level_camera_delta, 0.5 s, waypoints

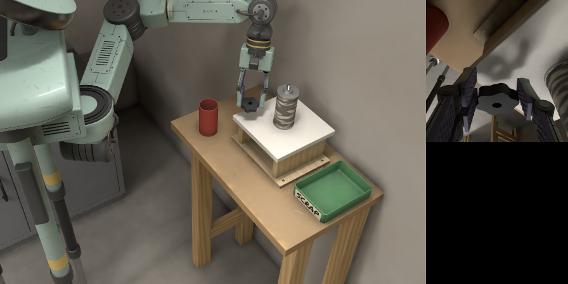R 123 957 1146, -7 95 -30, 98 1 -20, 45. Base. Camera 1897, 1 70 71, 100 -2 0

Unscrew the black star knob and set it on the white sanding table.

R500528500500500499490
